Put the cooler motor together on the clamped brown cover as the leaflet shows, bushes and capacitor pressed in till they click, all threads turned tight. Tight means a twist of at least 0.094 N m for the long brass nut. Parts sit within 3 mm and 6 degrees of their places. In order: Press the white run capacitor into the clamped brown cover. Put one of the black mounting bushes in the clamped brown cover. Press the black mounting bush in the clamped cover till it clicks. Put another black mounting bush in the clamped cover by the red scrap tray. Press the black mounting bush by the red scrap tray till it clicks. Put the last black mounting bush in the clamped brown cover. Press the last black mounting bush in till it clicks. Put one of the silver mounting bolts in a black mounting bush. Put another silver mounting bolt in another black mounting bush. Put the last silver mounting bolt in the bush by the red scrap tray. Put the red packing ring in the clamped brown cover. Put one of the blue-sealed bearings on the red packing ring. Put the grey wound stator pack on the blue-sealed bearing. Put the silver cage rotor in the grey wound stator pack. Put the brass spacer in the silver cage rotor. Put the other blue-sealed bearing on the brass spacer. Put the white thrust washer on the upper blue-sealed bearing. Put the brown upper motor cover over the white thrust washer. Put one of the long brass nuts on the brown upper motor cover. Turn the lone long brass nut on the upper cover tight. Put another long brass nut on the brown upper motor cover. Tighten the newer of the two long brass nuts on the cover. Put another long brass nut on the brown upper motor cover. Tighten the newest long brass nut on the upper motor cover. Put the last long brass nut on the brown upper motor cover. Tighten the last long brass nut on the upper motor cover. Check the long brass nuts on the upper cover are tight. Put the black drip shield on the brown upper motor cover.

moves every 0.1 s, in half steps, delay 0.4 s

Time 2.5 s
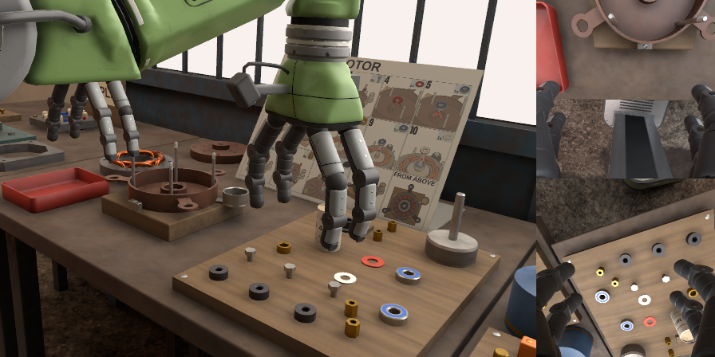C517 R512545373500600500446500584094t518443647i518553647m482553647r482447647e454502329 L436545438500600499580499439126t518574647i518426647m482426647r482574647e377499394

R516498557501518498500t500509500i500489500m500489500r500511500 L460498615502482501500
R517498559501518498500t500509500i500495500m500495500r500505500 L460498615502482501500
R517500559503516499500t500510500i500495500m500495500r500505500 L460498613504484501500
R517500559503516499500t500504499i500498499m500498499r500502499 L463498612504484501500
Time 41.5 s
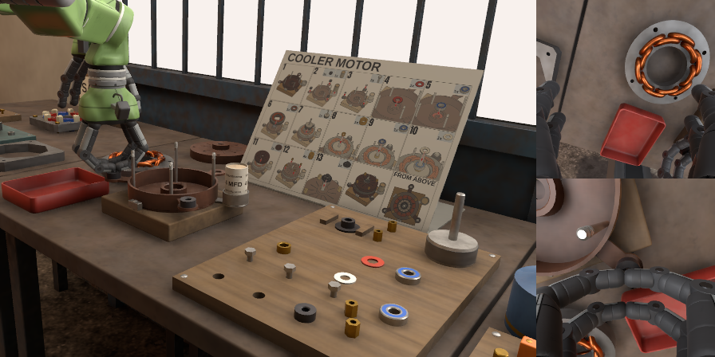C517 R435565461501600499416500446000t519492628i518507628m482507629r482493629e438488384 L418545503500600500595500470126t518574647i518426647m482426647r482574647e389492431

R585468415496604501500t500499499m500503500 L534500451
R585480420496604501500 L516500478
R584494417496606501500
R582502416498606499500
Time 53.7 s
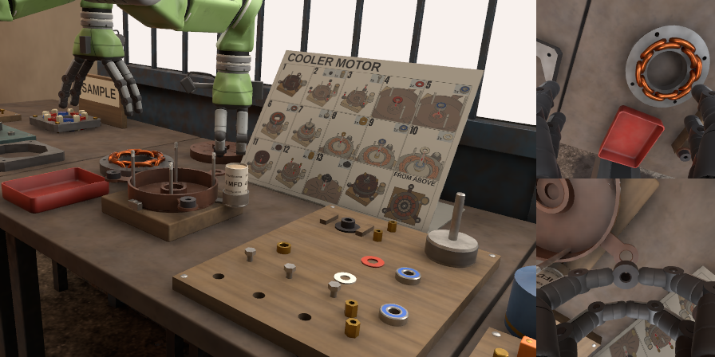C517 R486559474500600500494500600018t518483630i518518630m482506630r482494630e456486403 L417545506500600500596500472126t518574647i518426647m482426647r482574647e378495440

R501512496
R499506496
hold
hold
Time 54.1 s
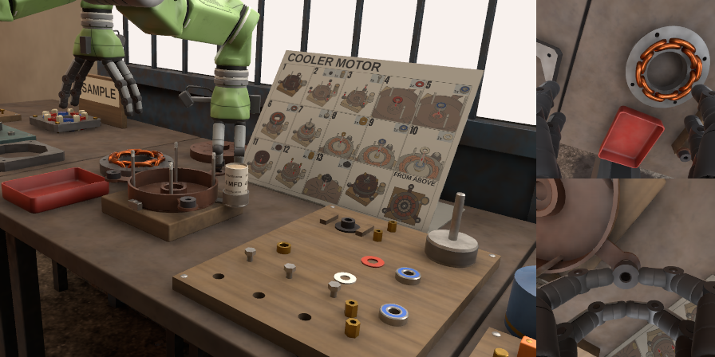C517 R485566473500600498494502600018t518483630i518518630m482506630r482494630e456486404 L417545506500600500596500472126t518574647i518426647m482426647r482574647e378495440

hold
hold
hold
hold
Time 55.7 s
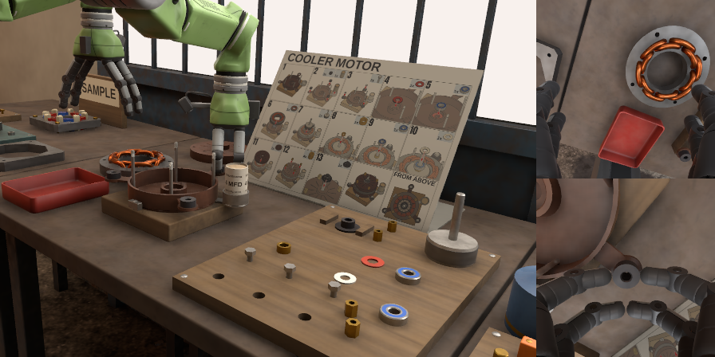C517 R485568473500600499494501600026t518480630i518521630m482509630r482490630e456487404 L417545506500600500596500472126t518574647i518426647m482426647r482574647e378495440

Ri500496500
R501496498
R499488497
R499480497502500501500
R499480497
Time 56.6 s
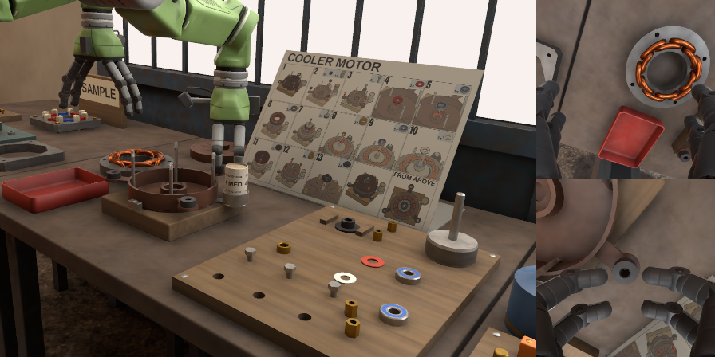C517 R485565474500600500494500600029t518477630i518523630m482523630r482478630e456487403 L417545506500600500596500472126t518574647i518426647m482426647r482574647e378495440

Rt500503500i500498500m500498500r500502500
Rt500505500i500496500m500496500r500504500
Ri500496500m500496500
Rt500503500i500496500m500496500r500504500
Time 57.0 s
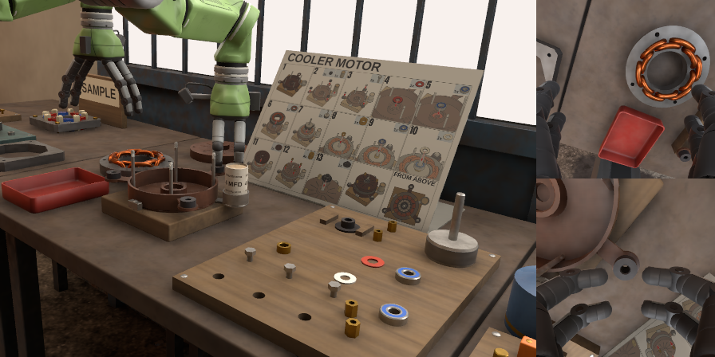C517 R485564474500600499494500600029t518477630i518523630m482523630r482478630e456486403 L417545506500600500596500472126t518574647i518426647m482426647r482574647e378495440

Rt500502500i500496500m500496500r500504500
Rt500502500i500496500m500496500r500504500
Rt500503500i500496500m500496500r500504500
Rt500503500i500496500m500496500r500504500
Rt500504500i500496500m500496500r500504500
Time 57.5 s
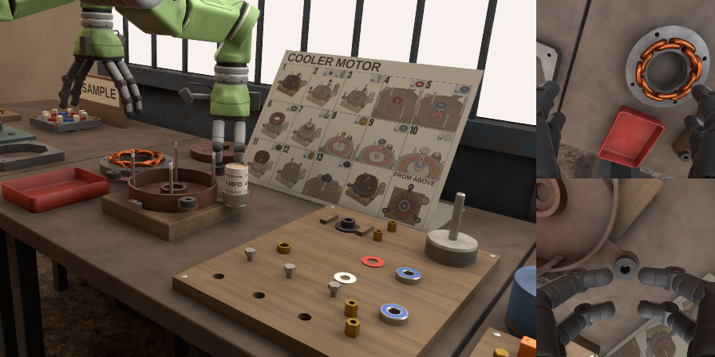C517 R485564474500600499494501600019t518482630i518518630m482518630r482483630e456486403 L417545506500600500596500472126t518574647i518426647m482426647r482574647e378495440

Rt500504500i500496500m500496500r500504500
Rt500504500
Rt500501499i500497499m500497499r500503499
R499500497t500505496i500491495m500491495r500509495
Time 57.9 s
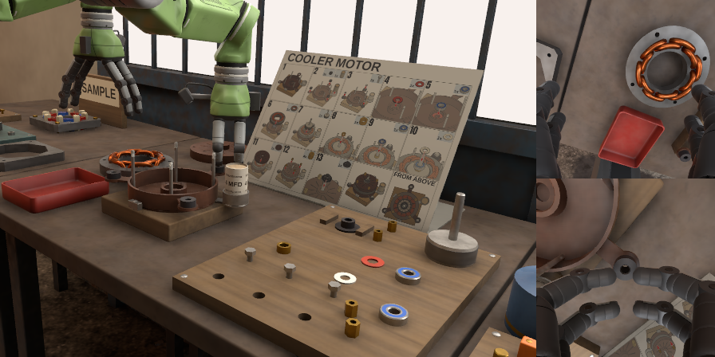C517 R485564474500600499494501600012t518485630i518514630m482514630r482487630e456486403 L417545506500600500596500472126t518574647i518426647m482426647r482574647e378495440

R499506497t500501500i500498500m500498500r500501500
R499510496t500504499i500495498m500495498r500505498
R499512496t500499502i500504503m500503502r500497502
R499512496
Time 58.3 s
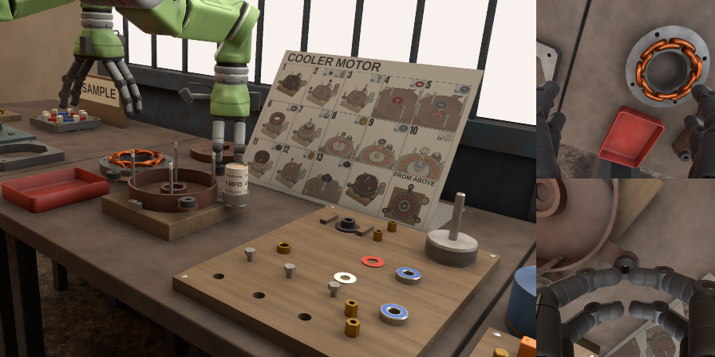C517 R485564474500600499494501600004t518490630i518510630m482510630r482491630e456486403 L417545506500600500596500472126t518574647i518426647m482426647r482574647e378495440

R499514496t500498502
R499518496i500504503
R499520496t500498503i500505503
R499522496t500498504i500506504
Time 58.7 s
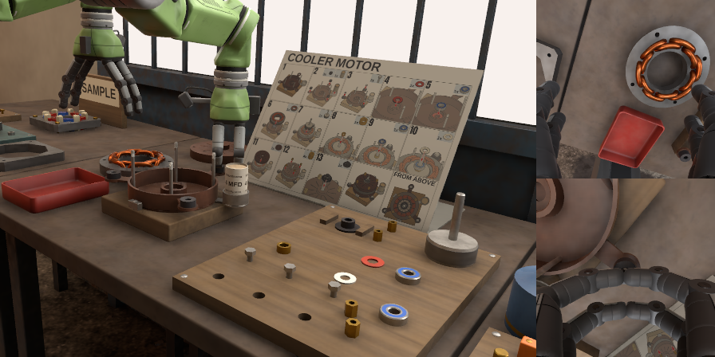C517 R485566474500600500494500600000t518492629i518506629m482508630r482493629e456486404 L417545506500600500596500472126t518574647i518426647m482426647r482574647e378495440

R500524494t500497505i500506505
Rt500498503i500502503m500498499r500502499
R499522496t500500501i500498500m500495497r500505497
Rt500503500i500495499m500492496r500508496
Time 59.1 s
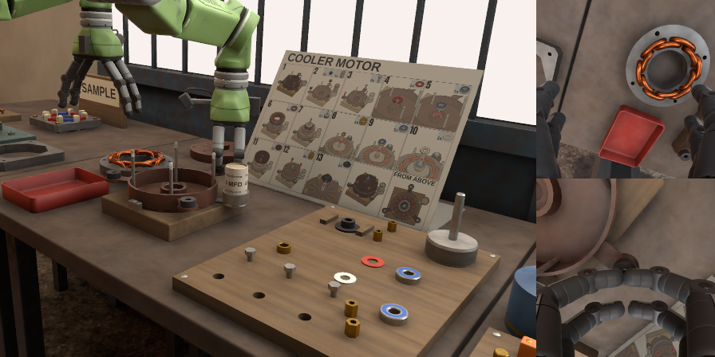C517 R485566474499600500493500600000t518492628i518506628m482510630r482491630e457486405 L417545505500600500596500472126t518574647i518426647m482426647r482574647e378495440

hold
Rm500494497
R499514491m500495497
R499486491501502498500t500499503i500501502m500499499r500500499
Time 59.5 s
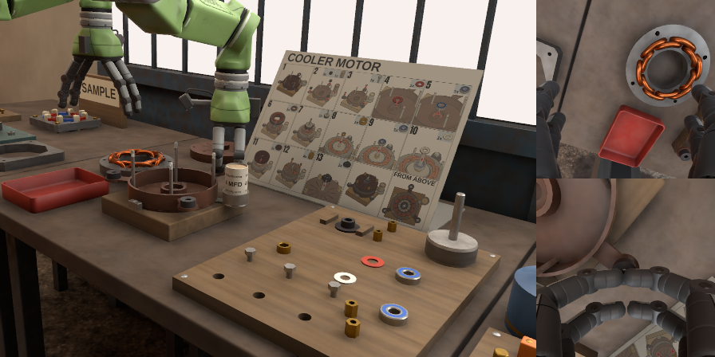C517 R485567474499600500493500600000t518491627i518506627m482508629r482493629e457485405 L417545505500600500596500472126t518574647i518426647m482426647r482574647e378495440

R501452485501506498500t500492504i500509504m500507501r500492501
R508422460501530498500t500488503i500514503m500513502r500487502
R511416426501558498500i500513502m500512502r500488502
R514448393500582500500
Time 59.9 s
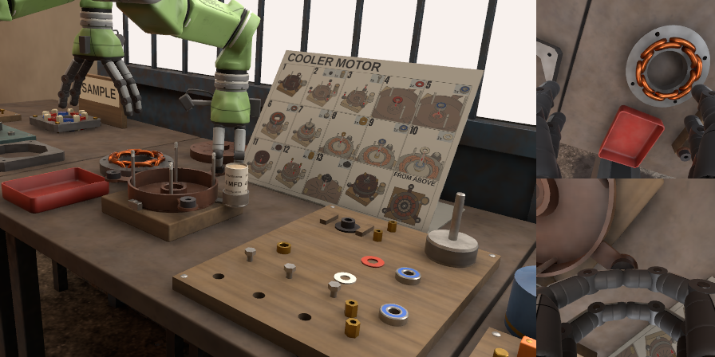C517 R485567474499600500493500600000t518492626i518505626m482506629r482494629e457485405 L417545505500600500596500472126t518574647i518426647m482426647r482574647e378495440

R519482373500598500500
R521504367497606501500
R519512373497608501500
R516516376497608501500
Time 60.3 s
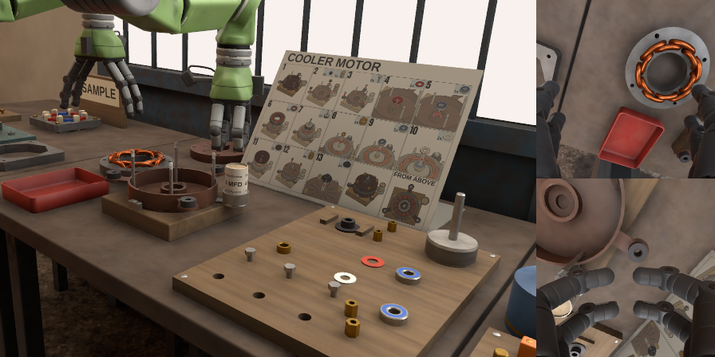C517 R486554467500600501515499599019t518482631i518516630m482517630r482483630e454489394 L417546506500600500596500472126t518574647i518426647m482426647r482574647e378495440

R513514377497608501500
R513514379499608502500e468508421
R511516383500606500500e468508429
R512524388497606501500e467508438
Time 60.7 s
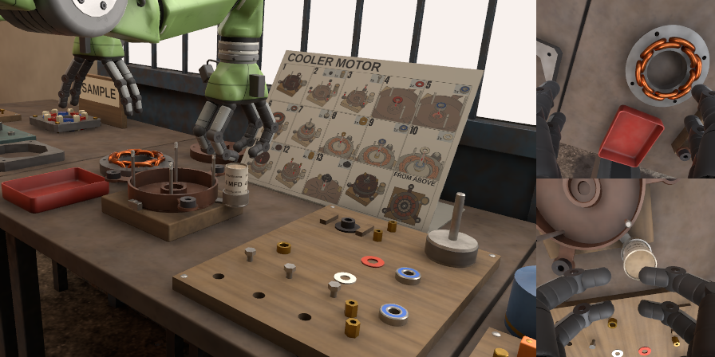C517 R490553440501600502579498561024t518480631i518520631m482520631r482480631e450494373 L417545505500600500596500472126t518574647i518426647m482426647r482574647e378495440

R510532398497598501500e469506449
R507542431498568499500e477510469
R504544463498536499500e488510485
R501530485498514499500
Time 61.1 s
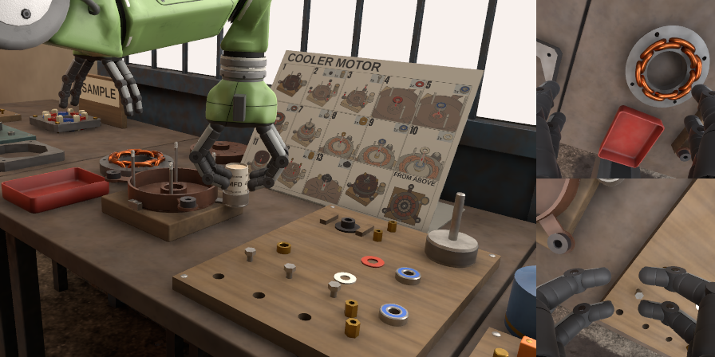C517 R493557412501600501597499477024t518480631i518520631m482520631r482480631e440496351 L417545505500600500596500472126t518574647i518426647m482426647r482574647e378495440

R499508496
hold
R499498497500500500500
R499502497
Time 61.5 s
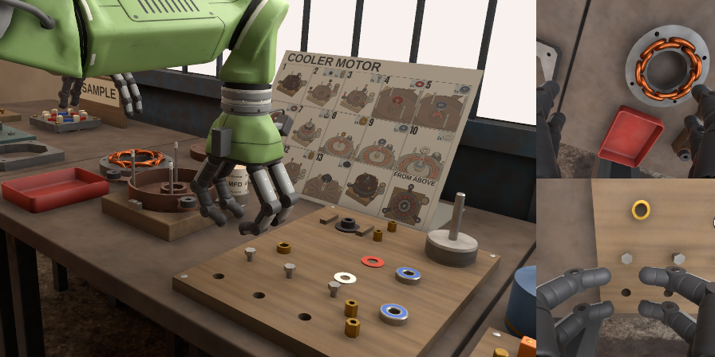C517 R495564399501600500579500439024t518480631i518520631m482520631r482480631e437498347 L417545505500600500596500472126t518574647i518426647m482426647r482574647e378495440

R500520500
R499538504501500503500
R499544502
R500540500
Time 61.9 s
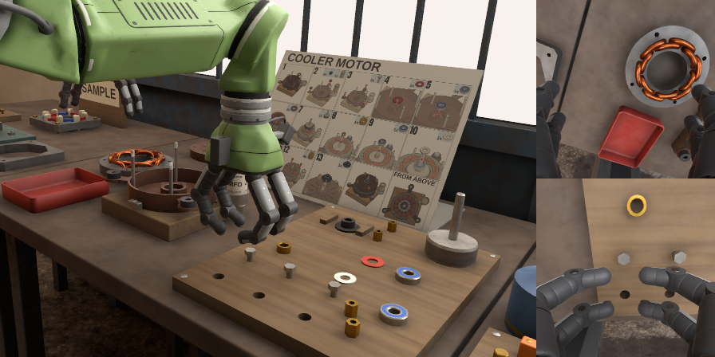C517 R495566399501600500578499438024t518480631i518520631m482520631r482480631e437498347 L417545506500600500596500472126t518574647i518426647m482426647r482574647e378495440

R499524497
hold
hold
R498498499
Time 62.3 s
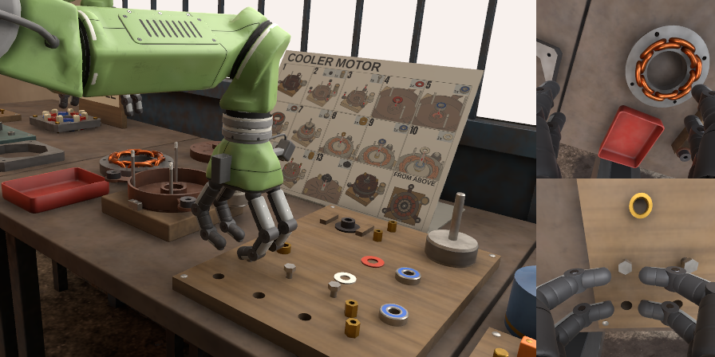C517 R495572399499600500578501438024t518480631i518520631m482520631r482480631e438500348 L417545506500600500596500472126t518574647i518426647m482426647r482574647e378495440

hold
hold
R500500500
R499500502
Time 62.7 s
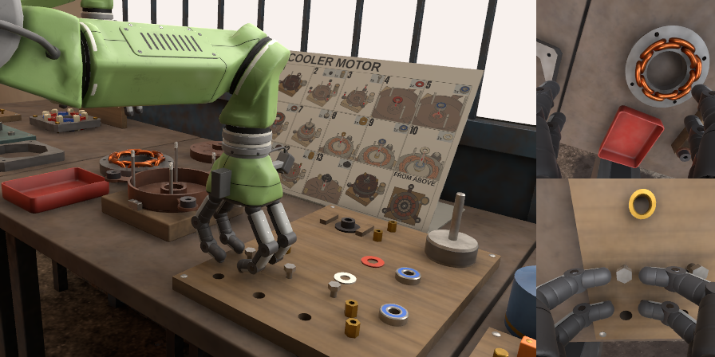C517 R495575399500600500578501438024t518480631i518520631m482520631r482480631e438501348 L417545505500600500596500472126t518574647i518426647m482426647r482574647e378495440

hold
hold
hold
R499500496t500507500i500495500m500495500r500505500
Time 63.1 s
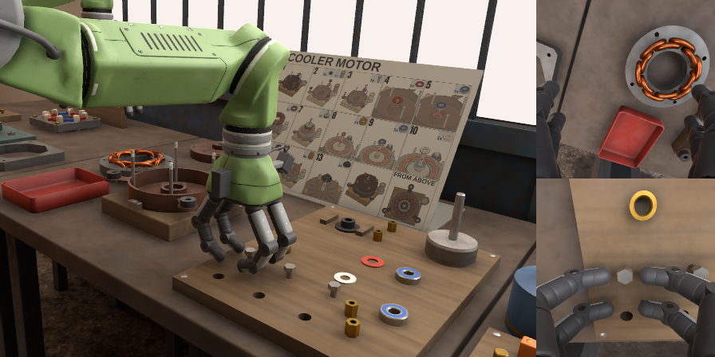C517 R495576400500600500578501438024t518480631i518520631m482520631r482480631e438501348 L417545506500600500596500472126t518574647i518426647m482426647r482574647e378495440

hold
Ri500495500m500495500r500505500
Rt500503500i500495500m500495500r500505500
Ri500495500m500495500r500505500
Rt500498500i500499500m500495500r500505500
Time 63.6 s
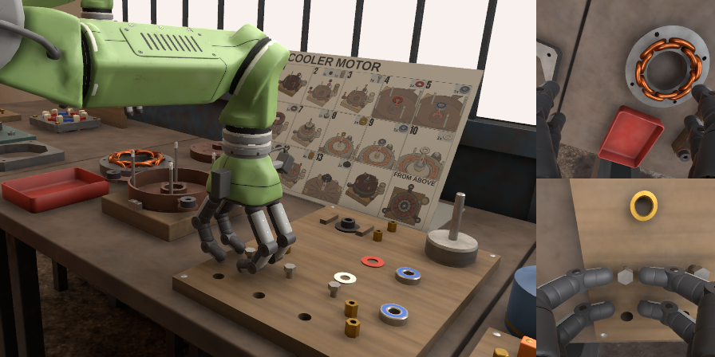C517 R495576399500600500578501438015t518485631i518517631m482516631r482484631e438501348 L417545506500600500596500472126t518574647i518426647m482426647r482574647e378495440

Rt500498499i500501500m500495500r500505500
Rm500495500r500505500
Rm500495500r500505500
Rt500504499i500495498m500497498r500503498
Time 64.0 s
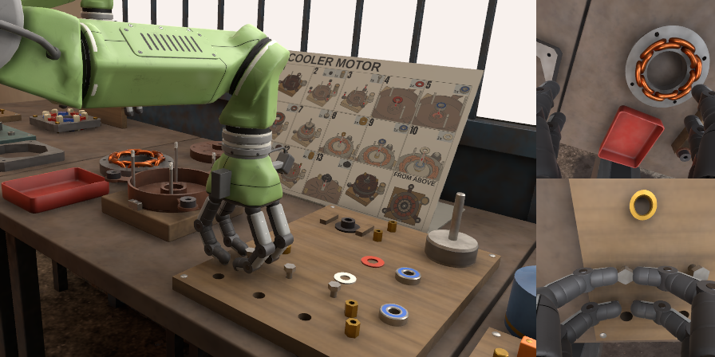C517 R495576400500600500578501438010t518487632i518513631m482511631r482488631e438501348 L417545506500600500596500472126t518574647i518426647m482426647r482574647e378495440

Rt500507497i500490495m500494495r500506495
Rt500502500i500498500m500497499r500503499
Rt500502499i500497498m500496498r500504498
Rt500505497i500493496m500492496r500508496
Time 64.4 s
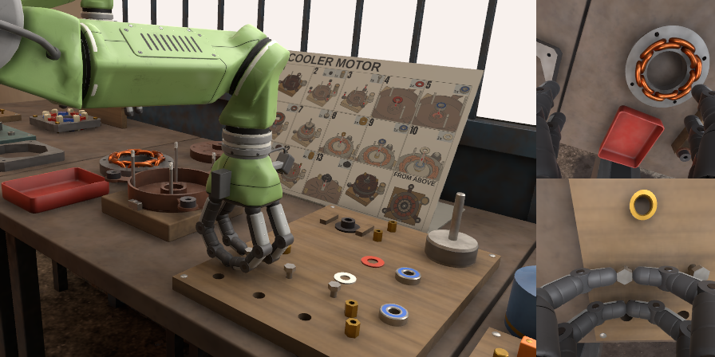C517 R495576399500600500578501438011t518486630i518514631m482507631r482493631e438501348 L417545506500600500596500472126t518574647i518426647m482426647r482574647e378495440

Rt500507496i500490494m500489493r500511493
hold
Ri500490495m500489494r500511494
hold
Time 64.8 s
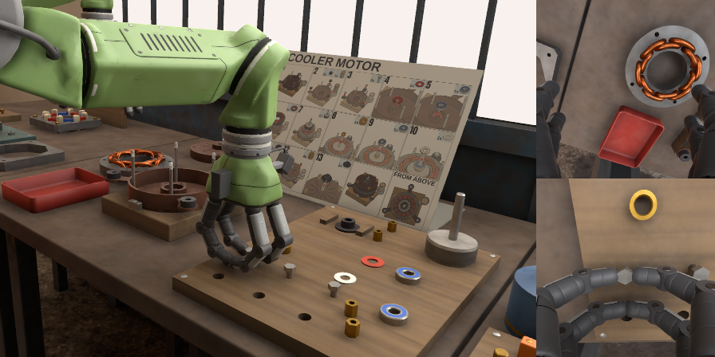C517 R495576399500600500578501438009t518487631i518513631m482506631r482494630e438501348 L417545506500600500596500472126t518574647i518426647m482426647r482574647e378495440

hold
R499486497
R499470497
R499450502500498500500
R498434512500492500500
R492424535500478500500
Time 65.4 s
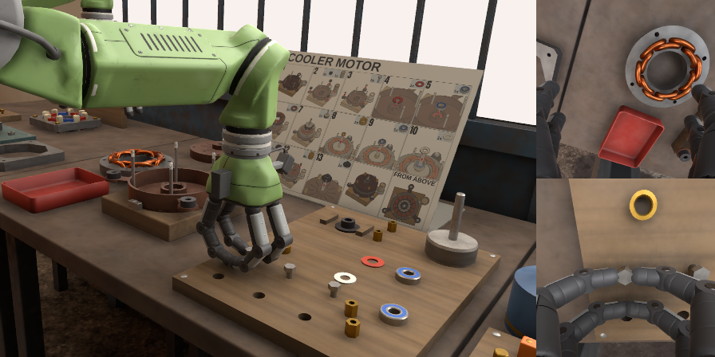C517 R495576399500600500578501438008t518488630i518512630m482506631r482494631e438501348 L417545506500600500596500472126t518574647i518426647m482426647r482574647e378495440

R486422563500462500500
R484436588498450499500
R481454602497442501500
R481464610499438502500
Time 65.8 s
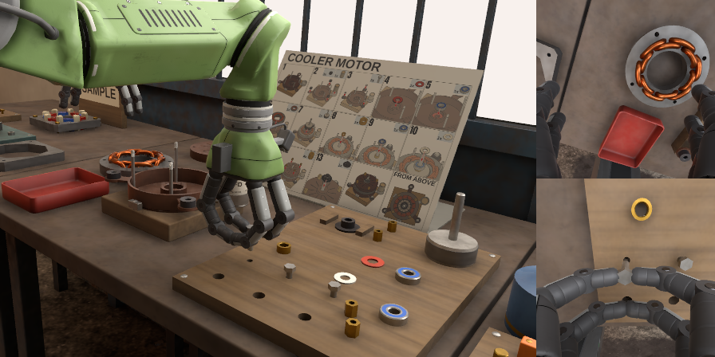C517 R495566401500600501580500440008t518488630i518512630m482506631r482494631e438498348 L417545505500600500596500472126t518574647i518426647m482426647r482574647e378495440

R480466612502436501500
R479466614502436501500
R479466614502436501500e526482590 Le501498503
R479468615502436501500
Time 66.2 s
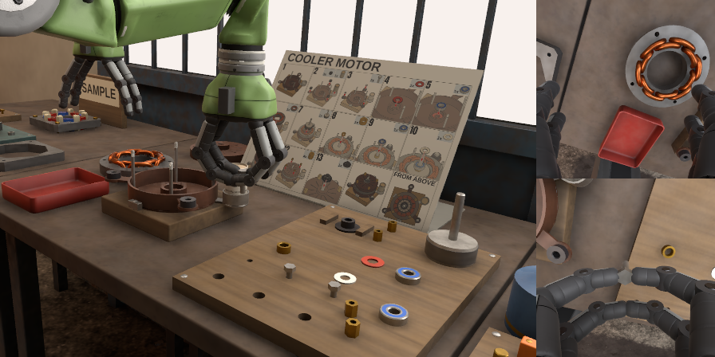C517 R491553418500600499596500471008t518488630i518512630m482506631r482494631e444493358 L417545505500600500596500472126t518574647i518426647m482426647r482574647e378495440

R479476615502438501500
R482504606504442499500
R486536588504450499500
R490552552503470499500
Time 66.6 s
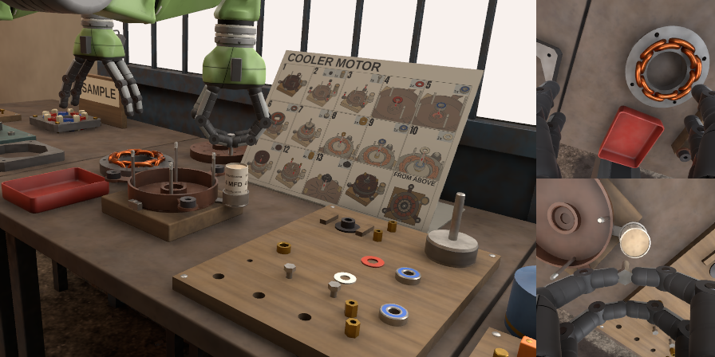C517 R487546443500600499598500518008t518488630i518512630m482506631r482494631e450489376 L417545506500600500596500472126t518574647i518426647m482426647r482574647e378495440

R496548518
R501532498504498499500
R502512494
hold
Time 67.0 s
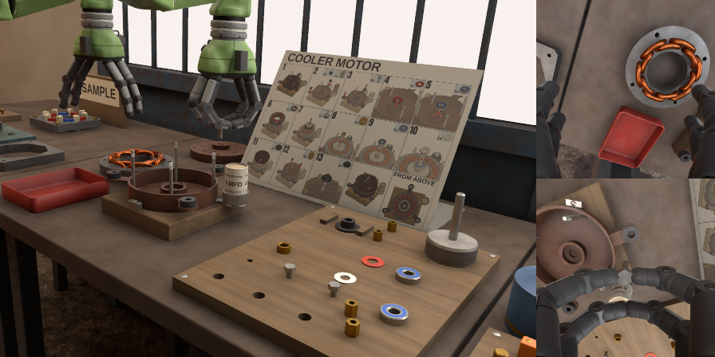C517 R483547466500600498582501558008t518488630i518512630m482506631r482494631e453483395 L417545506500600500596500472126t518574647i518426647m482426647r482574647e378495440

hold
hold
hold
R501498496
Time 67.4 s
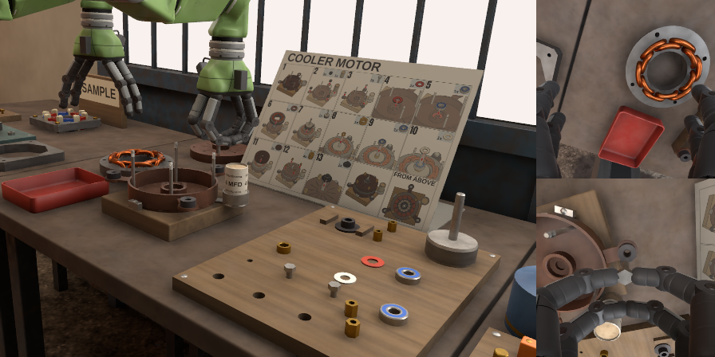C517 R483554469500600500579500562008t518488630i518512630m482506631r482494631e454485397 L417545506500600500596500472126t518574647i518426647m482426647r482574647e378495440

hold
hold
hold
R498516499499502502500
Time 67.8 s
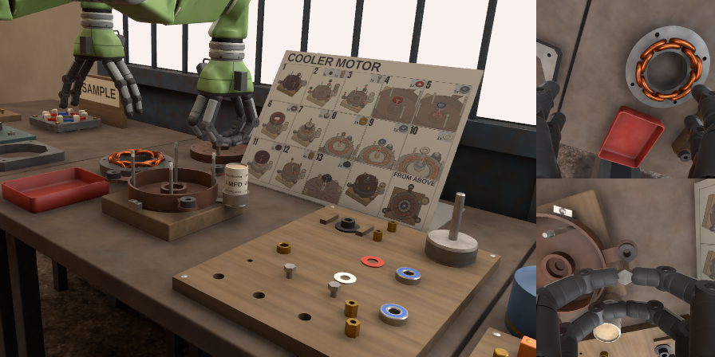C517 R483554469500600500579500562008t518488630i518512630m482506631r482494631e454486397 L417545506500600500596500472126t518574647i518426647m482426647r482574647e378494440

R497532503499502504500
R499532504
R500522500
R499518497
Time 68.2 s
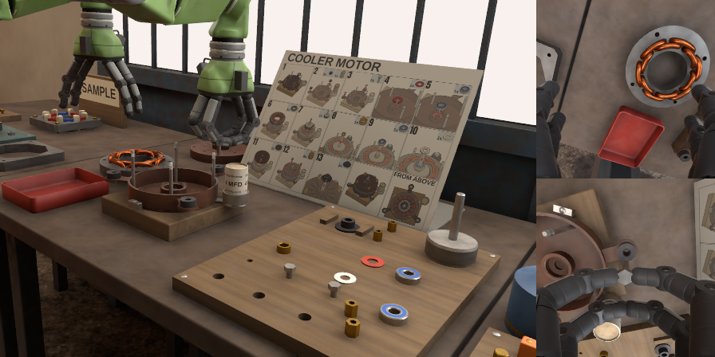C517 R483554469500600500579500561008t518488630i518512630m482506631r482494631e454486397 L417545506500600500596500472126t518574647i518426647m482426647r482574647e378494440

R499518496
R499522496
R499522497
R499514497
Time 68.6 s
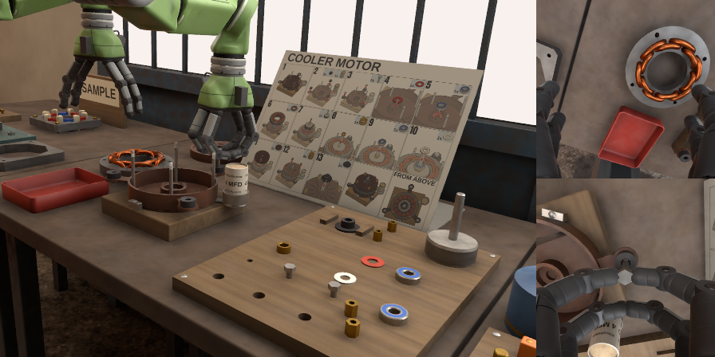C517 R483561470498600499579502561008t518488630i518512630m482506631r482494631e455486399 L417545506500600500596500472126t518574647i518426647m482426647r482574647e378495440

hold
hold
hold
hold
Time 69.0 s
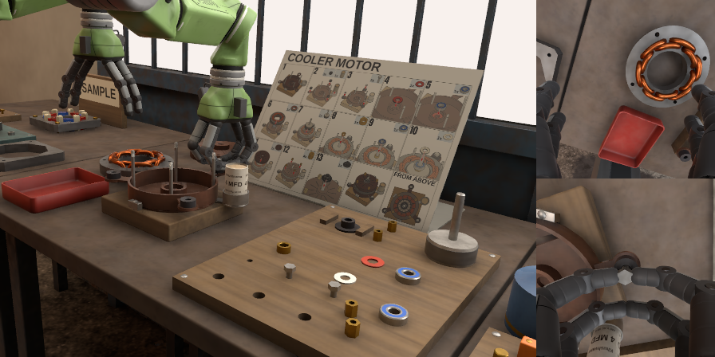C517 R483565469498600499579502561008t518488630i518512630m482506631r482494631e455487399 L417545506500600500596500472126t518574647i518426647m482426647r482574647e378495440

hold
hold
Rt500507496i500491496
R499496496
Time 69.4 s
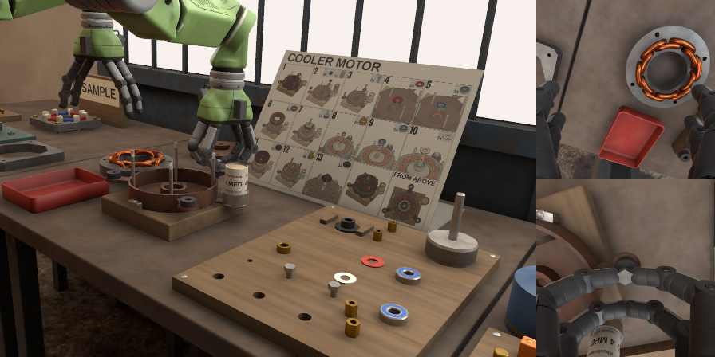C517 R483566469499600499579501561008t518488630i518512630m482506631r482494631e455488399 L417545506500600500596500472126t518574647i518426647m482426647r482574647e378494440

hold
hold
Rt500505497i500492497m500491495r500509495
R499498497t500502499i500497499m500497498r500503498
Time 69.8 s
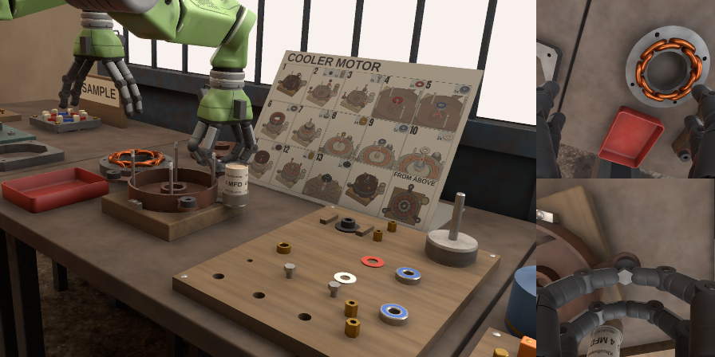C517 R483565469499600499579501561008t518488630i518512630m482506631r482494631e455488399 L417545506500600500596500472126t518574647i518426647m482426647r482574647e378494440

Rt500499500i500501500m500501500r500499500
Rt500499500
Rt500498500i500501500m500502500r500498500
Rt500498500i500502500m500502500r500498500
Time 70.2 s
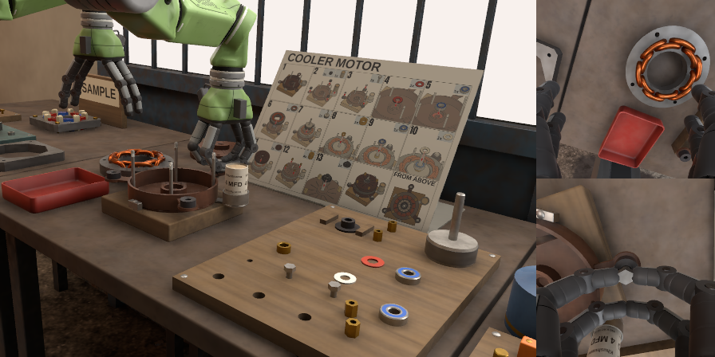C517 R483565469499600499579501561008t518488630i518513631m482506631r482494631e455488399 L417545506500600500596500472126t518574647i518426647m482426647r482574647e378494440

Rt500494500i500506500m500507500r500493500
Rt500492500i500508499m500512499r500488499
Rt500496500i500505500r500490500
Ri500501500
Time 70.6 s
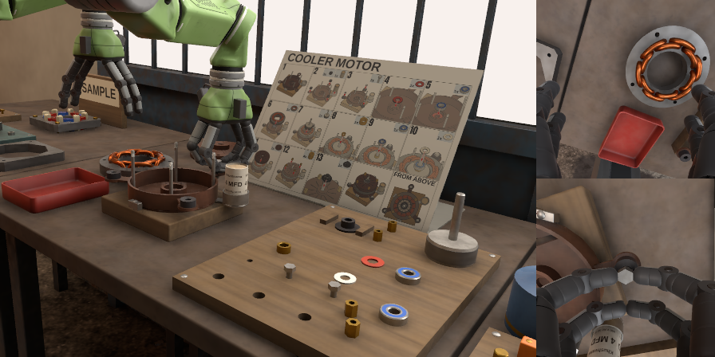C517 R483565469499600499579501561012t518486631i518514631m482508631r482492631e455488399 L417545506500600500596500472126t518574647i518426647m482426647r482574647e378494440

Rm500503500
hold
R499494496r500499500
R499474496
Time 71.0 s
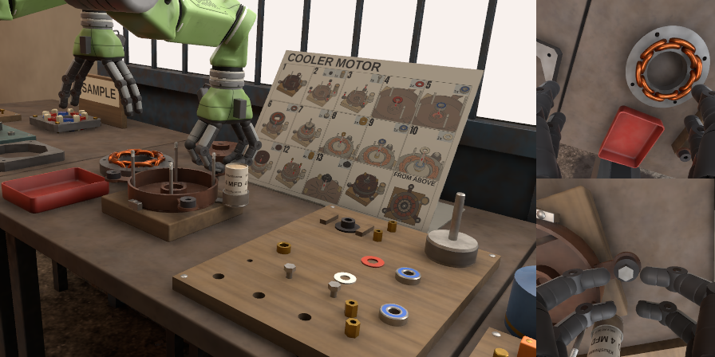C517 R483565469499600499579501561025t518480631i518521631m482519630r482481631e455488399 L417545506500600500596500472126t518574647i518426647m482426647r482574647e378494440

R500450494500502500500
R504422482500508500500
R511412462500516500500
R521440427500532500500e499506442
R530478396499546502500e497526423 Le503504503
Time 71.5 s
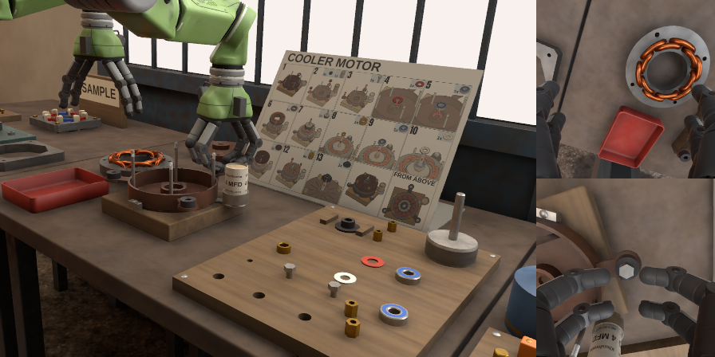C517 R483563469499600499579501561024t518480631i518520631m482520630r482480631e454487399 L417545506500600500596500472126t518574647i518426647m482426647r482574647e378494440

R535510383497552501500
R537524382497554501500
R534530385497552501500
R533532387498552499500
